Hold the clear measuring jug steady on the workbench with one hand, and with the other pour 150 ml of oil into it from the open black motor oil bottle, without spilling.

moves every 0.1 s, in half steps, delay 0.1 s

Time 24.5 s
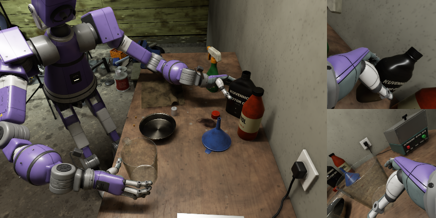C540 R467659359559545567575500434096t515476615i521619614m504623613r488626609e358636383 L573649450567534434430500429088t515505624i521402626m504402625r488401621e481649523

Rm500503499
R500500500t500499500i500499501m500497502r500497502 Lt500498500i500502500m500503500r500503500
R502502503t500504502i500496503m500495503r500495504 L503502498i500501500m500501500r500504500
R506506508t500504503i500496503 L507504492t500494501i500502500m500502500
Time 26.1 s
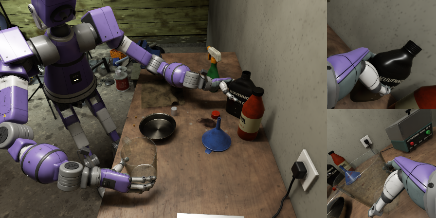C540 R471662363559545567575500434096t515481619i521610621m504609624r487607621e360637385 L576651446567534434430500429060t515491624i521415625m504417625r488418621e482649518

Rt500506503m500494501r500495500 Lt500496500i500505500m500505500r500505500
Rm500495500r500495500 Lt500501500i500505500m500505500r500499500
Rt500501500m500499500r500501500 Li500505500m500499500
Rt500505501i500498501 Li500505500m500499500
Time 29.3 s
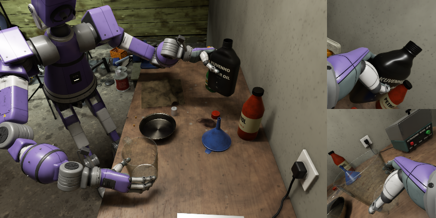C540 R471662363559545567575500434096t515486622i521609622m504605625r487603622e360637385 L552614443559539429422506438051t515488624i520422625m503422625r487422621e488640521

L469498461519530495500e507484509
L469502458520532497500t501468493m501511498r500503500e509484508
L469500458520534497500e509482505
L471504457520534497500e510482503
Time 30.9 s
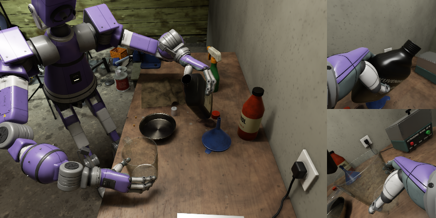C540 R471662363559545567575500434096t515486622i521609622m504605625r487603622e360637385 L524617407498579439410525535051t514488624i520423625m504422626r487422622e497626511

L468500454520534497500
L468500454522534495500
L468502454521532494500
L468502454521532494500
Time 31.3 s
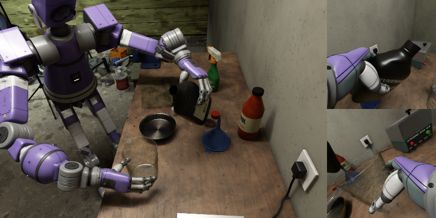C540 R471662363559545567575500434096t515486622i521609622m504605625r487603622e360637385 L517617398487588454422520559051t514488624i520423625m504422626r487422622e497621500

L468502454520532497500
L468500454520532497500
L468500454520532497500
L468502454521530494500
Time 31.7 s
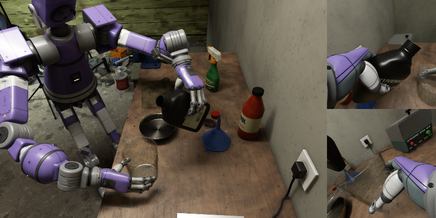C540 R471662363559545567575500434096t515486622i521609622m504605625r487603622e360637385 L510619389480594471439511578051t514488624i520423625m504422626r487422622e496616488

L468502456521530494500
L473502463520526489500
L476500470519520485500
L484502480518512478500
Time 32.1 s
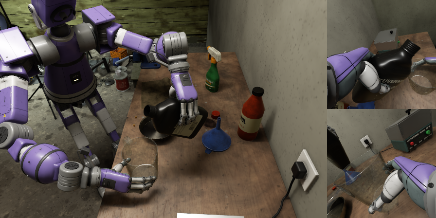C540 R471662363559545567575500434096t515486622i521609622m504605625r487603622e360637385 L505620381482598490456501590051t514488624i520423625m504422626r487422622e492609474

L490500487516508472500
L495502494515504468500e493476485
L498502497516500465500
L497502500516500465500
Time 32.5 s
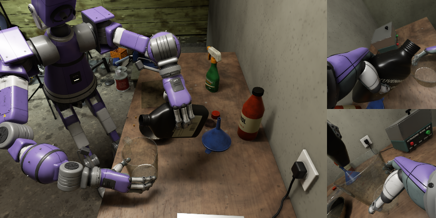C540 R471662363559545567575500434096t515486622i521609622m504605625r487603622e360637385 L503620379501600502461498592051t514488624i520422625m504422626r487422622e489603468

L497502500515500468500
L498502501513500472500
L497502500510500477500
L497502500508500484500
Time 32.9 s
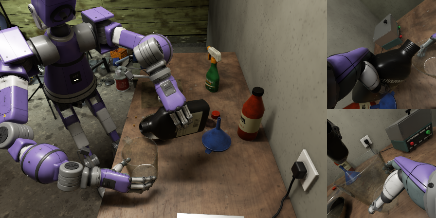C540 R471662363559545567575500434096t515486622i521609622m504605625r487603622e360637385 L504621380523596512460498592051t515488624i520422625m504422626r487422622e488601466

L500502500505500491500
L500500500503500495500
hold
hold
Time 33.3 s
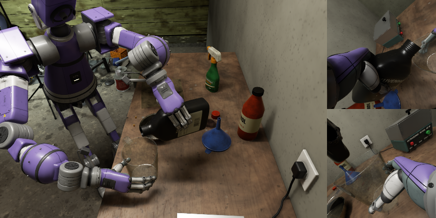C540 R471662363559545567575500434096t515486622i521609622m504605625r487603622e360637385 L504622380529594516460497592051t515488624i520422625m504422626r487422622e487600465

hold
hold
hold
hold
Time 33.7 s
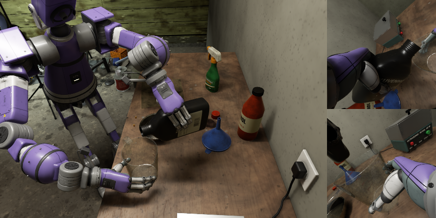C540 R471662363559545567575500434096t515486622i521609622m504605625r487603622e360637385 L504622379529594516460497592051t515488624i520422625m504422626r487422622e487600464

hold
hold
hold
hold
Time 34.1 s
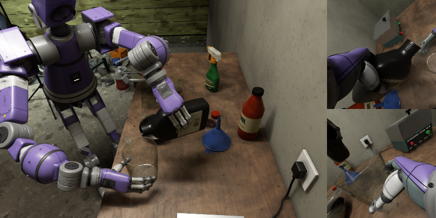C540 R471662363559545567575500434096t515486622i521609622m504605625r487603622e360637385 L504622379529594516460497592051t515488624i520422625m504422626r487422622e487600464

L497498500502500493500
L497496500504500486500
L496496498506500485500
L494496499506500485500
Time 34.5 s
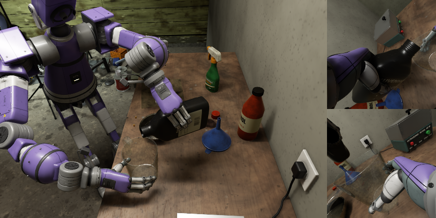C540 R471662363559545567575500434096t515486622i521609622m504605625r487603622e360637385 L504621380535592517460498592051t515488624i520422625m504422626r487422622e486600464

L494498499506500485500
L494496499506500485500
L496498498504500489500
L496500498504500492500
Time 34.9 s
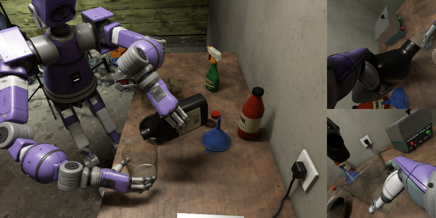C540 R471662363559545567575500434096t515486622i521609622m504605625r487603622e360637385 L503621379544587521459498591051t515488624i520422625m504422626r487422621e485599462

L497500500503500495500
L497498500503500495500
L497496500502500493500
L497496500502500493500
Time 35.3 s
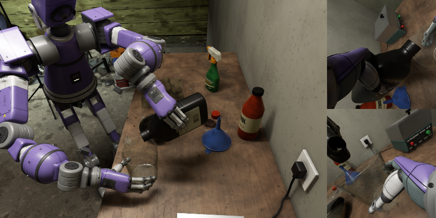C540 R471662363559545567575500434096t515486622i521609622m504605625r487603622e360637385 L503621379548585523459498591051t515488624i520422625m504422626r487422621e484599461

Ri501498501 L497496500502500493500
L496496498503500495500
L496496498502500496500
L496496498501500494500
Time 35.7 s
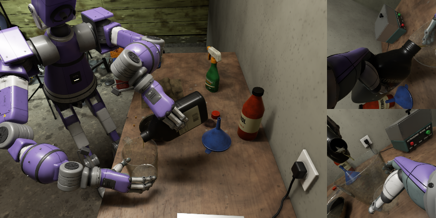C540 R471662363559545567575500434096t515486622i521610622m504605625r487603622e360637385 L503620379551582525459498591051t515488624i520422625m504422626r487422621e483598460

L496496498502500493500
L496496498503500495500
Lt500468493i500519497r501504500
hold
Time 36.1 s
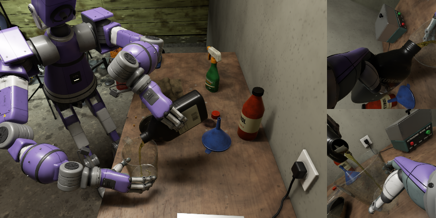C540 R471662363559545567575500434096t515486622i522610622m504605625r487603622e360637385 L502620379554580526459498591051t515488624i520422625m504422626r487422621e483598459

hold
hold
hold
hold
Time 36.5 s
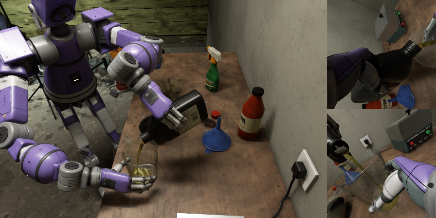C540 R471662363559545567575500434096t515486622i522610622m504605625r487603622e360637385 L502620379554580526459498591051t515488624i521423626m504422626r488422622e482598459

hold
hold
hold
L497498500500500497500
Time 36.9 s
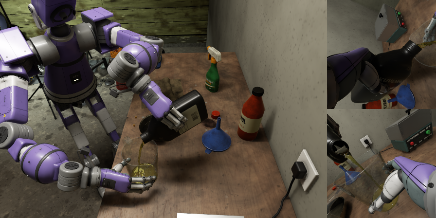C540 R471662363559545567575500434096t515486622i522610622m504605625r487603622e360637385 L502620379554580526459498591051t515488624i521423626m504422626r488422622e482598459

L497498500502500496500
L496498498502500493500
L497496500
L496496498502500496500
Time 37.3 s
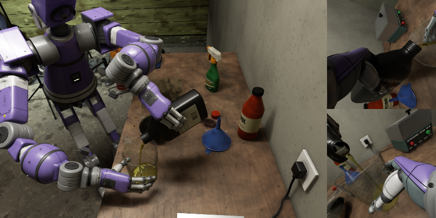C540 R471662363559545567575500434096t515486622i522610622m504605625r487603622e360637385 L502620379557578527459498591051t515488624i521423626m504422626r488422622e482598459

L497498500502500496500
hold
L497498500502500499500
L497498500502500496500
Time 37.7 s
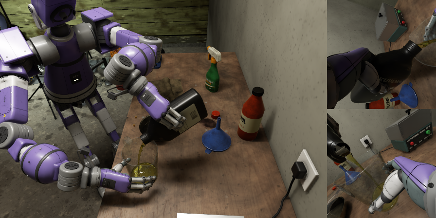C540 R471662363559545567575500434096t515486622i522610622m504605625r487603622e360637385 L501619379559576528459498591051t515488624i521423626m504422626r488422622e482597458

L496498498
L497498500502500496500
L499498498
hold
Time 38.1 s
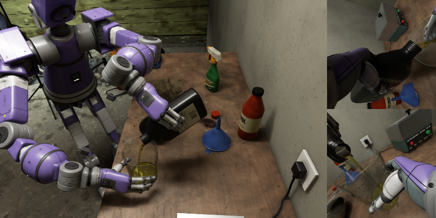C540 R471662363559545567575500434096t515486622i522610622m504605625r487603622e360637385 L501619378561574529459498591051t515488624i521423626m504422626r488422622e481597457

hold
hold
hold
hold
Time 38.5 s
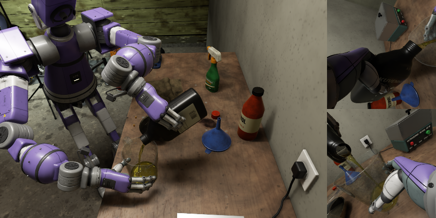C540 R471662363559545567575500434096t515486622i522610622m504605625r487603622e360637385 L501619378561574529459498591051t515488624i521423626m504422626r488422622e481597457

hold
hold
hold
hold
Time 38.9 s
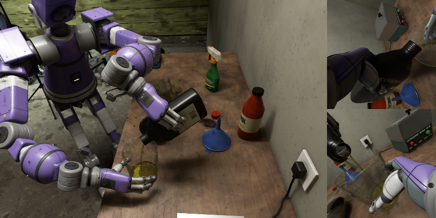C540 R471662363559545567575500434096t515486622i522610622m504605625r487603622e360637385 L501619378561574529459498591051t515488624i521423626m504422626r488422622e481597457

hold
hold
hold
L505500503496500508500
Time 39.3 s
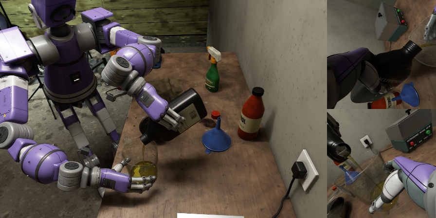C540 R471662363559545567575500434096t515486622i522610622m504605625r487603622e360637385 L501619378561574529459498591051t515488624i521423626m504422626r488422622e481597457

L509504505491500517500
L513506507487500526500
L513510507486500531500e521506524
L515508506486500531500
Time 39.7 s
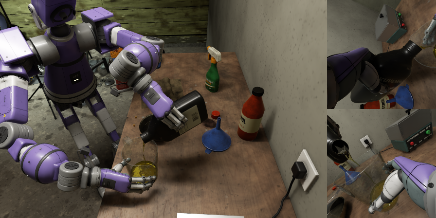C540 R471662363559545567575500434096t515486622i522610622m504605625r487603622e360637385 L503621379550583524459499591051t515488624i521423626m504422626r488422622e483599460

L512508506488500527500
L508508504490500523500
L505506503492500516500
hold
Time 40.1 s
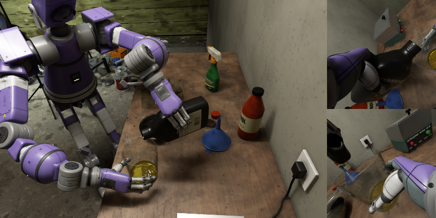C540 R471662363559545567575500434096t515486622i522610622m504605625r487603622e360637385 L504623380533593517459498591051t515488624i521423626m504422626r488422622e487600464

hold
L500498500500500500500
hold
hold
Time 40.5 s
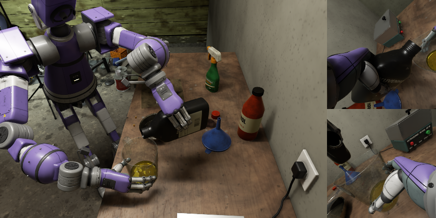C540 R471662363559545567575500434096t515486622i522610622m504605625r487603622e360637385 L504623380531594515460499591051t515488624i521423626m504422626r488422622e487601465

hold
hold
hold
Rt500504501i499498501
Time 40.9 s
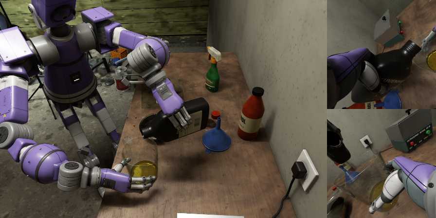C540 R471662363559545567575500434096t515486622i522610622m504605625r487603622e360637385 L504623380532594515460499591051t515488624i521423626m504422626r488422622e487601465

hold
hold
L500500500498500504500
L500498500496500508500
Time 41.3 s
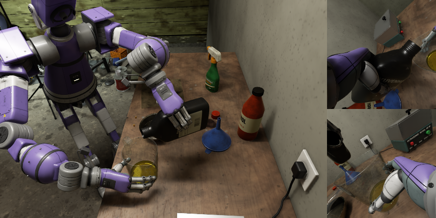C540 R471662363559545567575500434096t515486622i521610622m504605625r487603622e360637385 L504623380531594515460499591051t515488624i521423626m504422626r488422622e487601465

L500496500494500512500
L500492500492500519500
L501490502488500527500
L502488503485500530500
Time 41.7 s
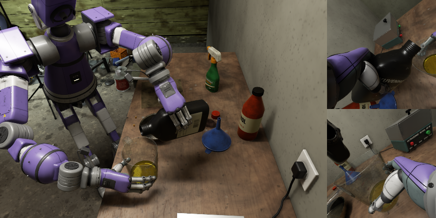C540 R471662363559545567575500434096t515486622i521610622m504605625r487603622e360637385 L504622380520597511460498592051t515488624i521423626m504422626r488422622e488602466

L502490503485500532500
L502490503483498534500
L506490508482496532500
Rt499503501m500497501 L510490513483492526500
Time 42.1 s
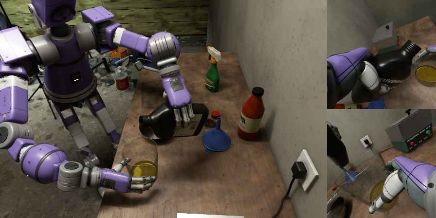C540 R471662363559545567575500434096t516486622i521610622m504605625r487603622e360637385 L503620380497600499459500591051t514488624i521423626m504422626r488422622e490604469

Rt500501500i500499500m500499500 L517492522481486520500
Rt500499500i500501500m500501500r500501500 L521494529480480513500t502468493m500512496r499504499
Ri500502499r500502500 L527496540479474509500e524530563
Rt500499500i500503498m500502499r500503500 L530496545479472506500e522528567
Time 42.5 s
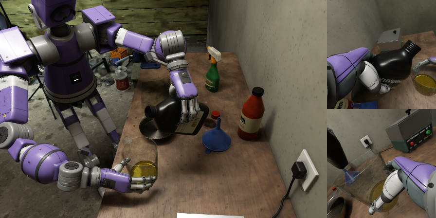C540 R471662363559545567575500434096t515484622i521611622m504606625r487603622e360637385 L507619384485598484449506586051t515488624i521423626m504423626r487423622e493609477

Rt500499500i500503498m500503499r500503500 L533496548478468505500e521528568
Rt500496498i500506496m500506497r500506498 L533498548478468505500
Rt500488493i500510493m500511494r500509495 L533496548481468505500
Rt500488492i500514489m500514490r500515490 L533496548480468503500
